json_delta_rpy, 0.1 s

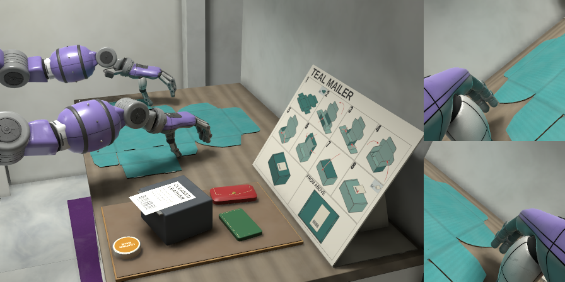R 762 -157 32, 38 11 -92, 88 24 40, 66, tips 16 4 124, 21 86 126, 4 86 125, -12 86 122. L 762 218 32, 39 -10 -92, -89 23 -40, 66, tips 17 -4 124, 21 -86 126, 4 -86 125, -12 -86 122. Base. Camera 452 -1326 633, 27 86 -44, 95 -30 0

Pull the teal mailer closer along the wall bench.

{"right": {"position": {"x": -0.6, "y": 0.1, "z": 3.3}, "rotation": {"roll": 0.1, "pitch": 0.3, "yaw": 0.0}, "grip": 0.65}, "left": {"position": {"x": -0.1, "y": -0.5, "z": 3.5}, "rotation": {"roll": 0.0, "pitch": 0.3, "yaw": -0.1}, "grip": 0.66}}
